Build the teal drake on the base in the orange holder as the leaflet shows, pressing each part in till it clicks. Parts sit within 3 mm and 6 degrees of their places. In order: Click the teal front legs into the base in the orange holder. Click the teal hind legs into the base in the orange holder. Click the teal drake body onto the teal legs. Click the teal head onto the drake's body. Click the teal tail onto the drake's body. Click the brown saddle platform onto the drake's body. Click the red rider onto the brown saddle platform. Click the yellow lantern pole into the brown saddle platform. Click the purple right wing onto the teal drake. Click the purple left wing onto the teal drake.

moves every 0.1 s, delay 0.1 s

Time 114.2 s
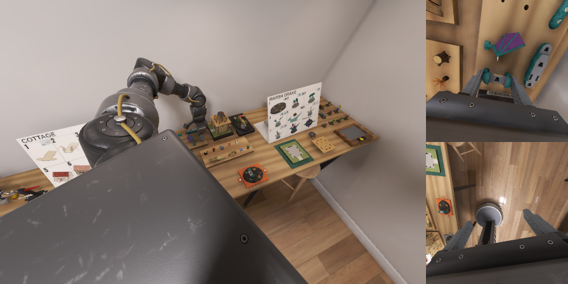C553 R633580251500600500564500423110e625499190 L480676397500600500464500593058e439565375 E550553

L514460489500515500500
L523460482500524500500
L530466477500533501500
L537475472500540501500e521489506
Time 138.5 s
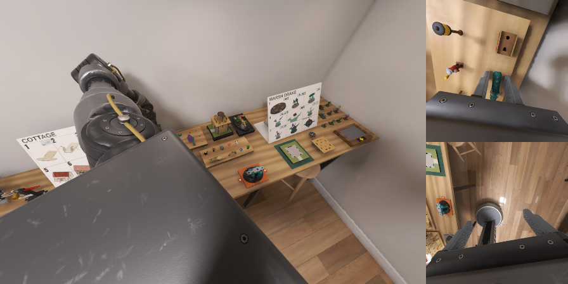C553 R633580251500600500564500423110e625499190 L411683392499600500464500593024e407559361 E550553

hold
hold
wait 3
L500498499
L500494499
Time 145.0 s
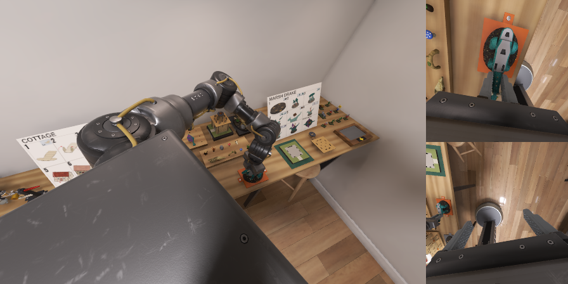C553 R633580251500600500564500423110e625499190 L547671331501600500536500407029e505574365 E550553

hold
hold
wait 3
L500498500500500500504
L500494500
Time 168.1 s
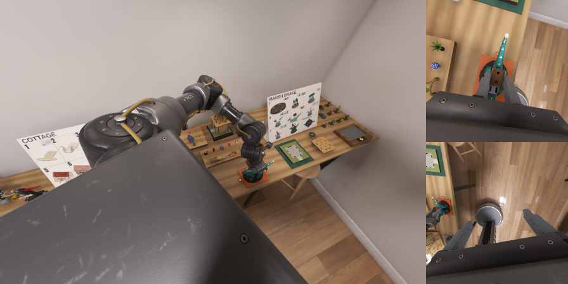C553 R633580251500600500564500423110e625499190 L559667336538591514536499407027e493579369 E550553

L500503500
L500504500
L500506500
L499507500
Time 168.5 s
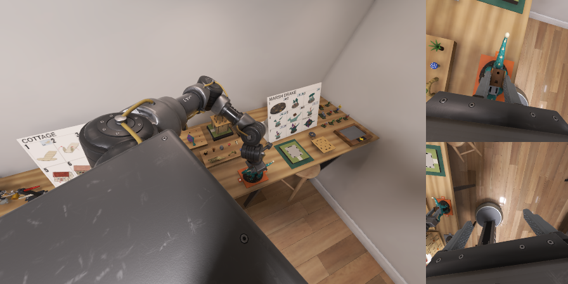C553 R633580251500600500564500423110e625499190 L559669336538592514536500407027e493580369 E550553

L499509500
L500510500
L500511500500500501500
L500514500499500502500
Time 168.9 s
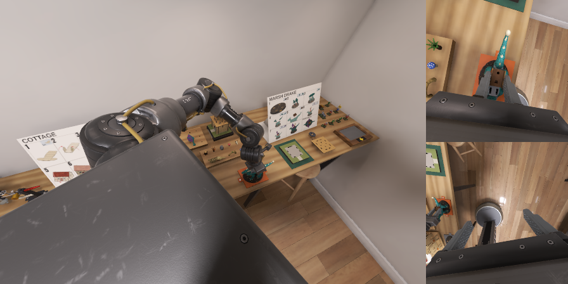C553 R633580251500600500564500423110e625499191 L560670336539591515536500407027e493582369 E550553

L500515500
L500513500
L500510500
L500505500500500501500
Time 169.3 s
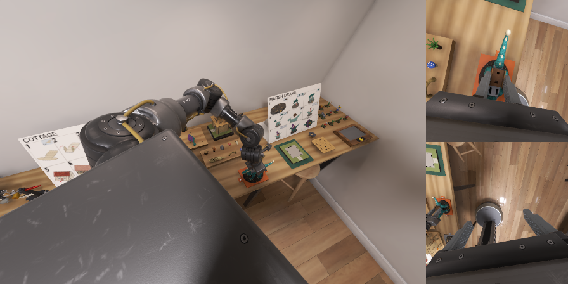C553 R633580251500600500564500423110e625500191 L560671336538591515536500407027e493582369 E550553

L500502500
L500500500500500500500
L500499500
hold
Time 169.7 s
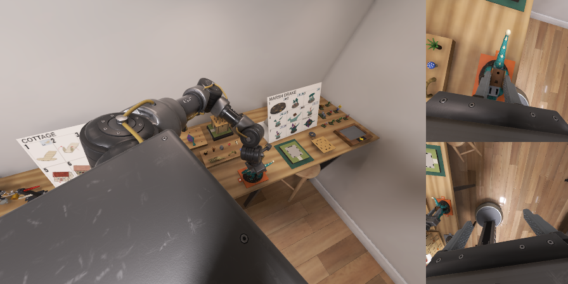C553 R633580251500600500564500423110e624499190 L559670336538591515536500407027e492582368 E550553

hold
hold
L500499500500500500517
hold
hold
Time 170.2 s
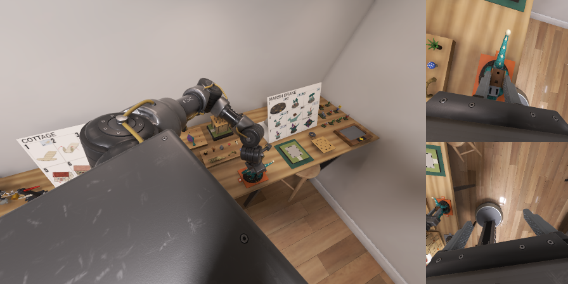C553 R633580251500600500564500423110e624499190 L559670336538591515536500407027e493582368 E550553

hold
hold
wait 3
L499498499
L497494499
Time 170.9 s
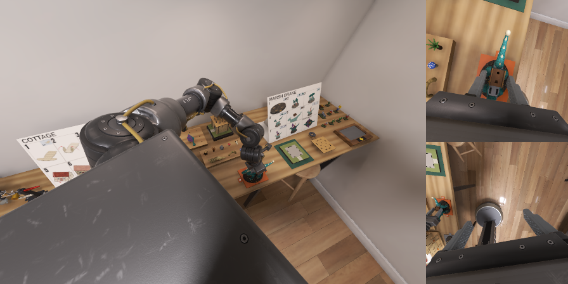C553 R633580251500600500564500423110e625499190 L559670336538591515536500407044e493581368 E550553

L492487500499499500500
L486480501498497500500
L477474506496493501500
L468472512493487502500e476476515
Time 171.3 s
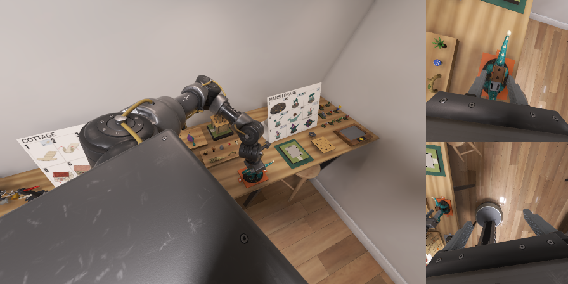C553 R633580251500600500564500423110e624499190 L555664336538592514539498408044e489577371 E550553

L458476522488479503500e460474517
L450483530485471504500e446477517
L444491536483464505500e437482513
L441497538482460506500e436485507
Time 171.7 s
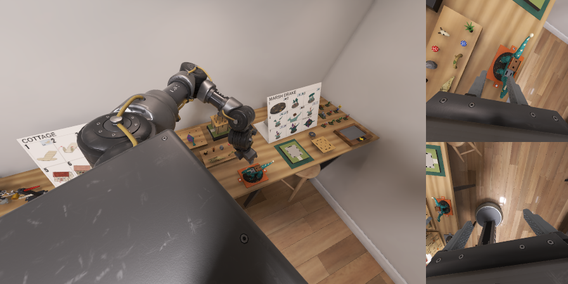C553 R633580251500600500564500423110e624499190 L538655345530595509566486426044e469568377 E550553

L439501537483457507500
L439503535485457508500
L438503532487456509500
L439503528488456509500
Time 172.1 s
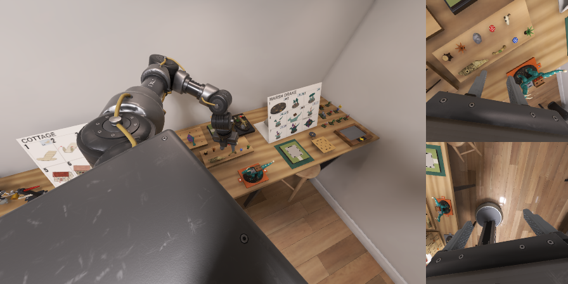C553 R633580251500600500564500423110e625499190 L514656360518598501596483480044e446563377 E550553

L438503525490456510500
L436503523492456511500
L435503520495456511500
L435503517496456511500
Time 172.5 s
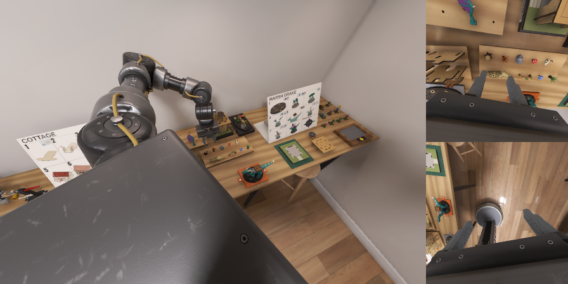C553 R633580251500600500564500423110e625499190 L489657370505600495591497541044e429560373 E550553

L433503513498455512500
L433502511499456512500
L431503507501456512500
L431504505503456512500
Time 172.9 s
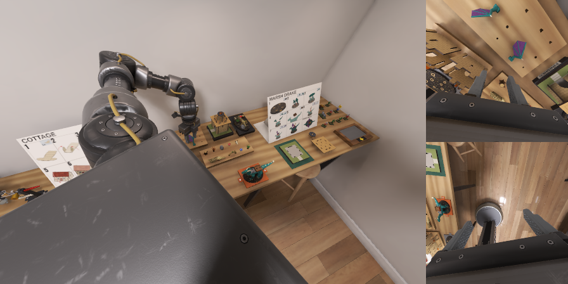C553 R633580251500600500564500423110e625499190 L462658375493599492550511586044e415557366 E550553

L431506502505457512500
L433509499506459512500
L438513497506463510500
L447515496506470508500
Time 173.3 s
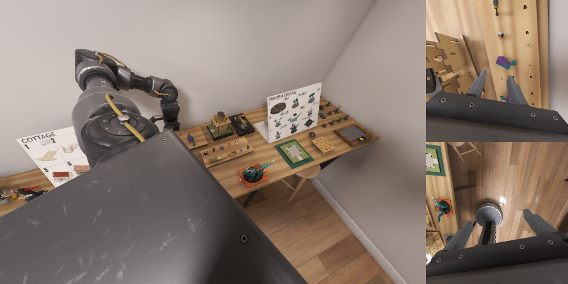C553 R633580251500600500564500423110e625499190 L435661375482598491491508599044e405554360 E550553

L460516496505479506500
L473515497503487504500
L485511498
L494507500
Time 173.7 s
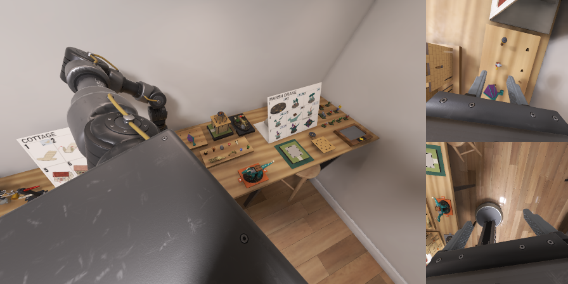C553 R633580251500600500564500423110e625499190 L420667374478597491464500593044e403553358 E550553

L498503499
hold
hold
hold
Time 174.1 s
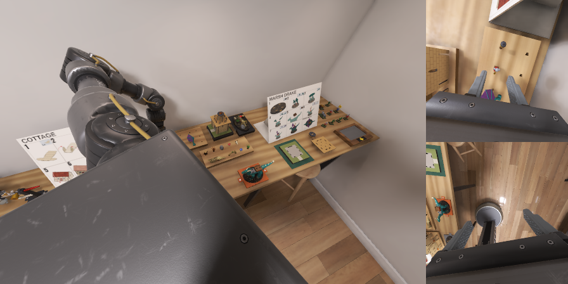C553 R633580251500600500564500423110e625499190 L419668374478597491464500593044e403553358 E550553

hold
L500502500500500500496
L500504500
L499509499500499500500
L497514498
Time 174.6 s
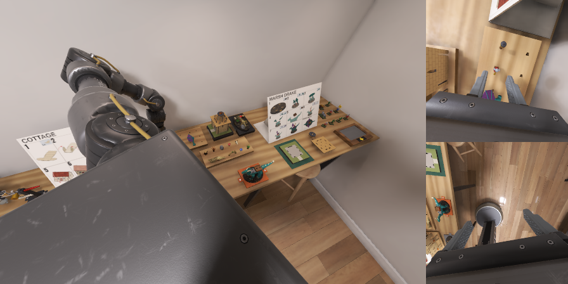C553 R633580251500600500564500423110e625499190 L418670374478597491464500593040e403554359 E550553

L496519497
L495522497501500500500
L496520498
L497517498
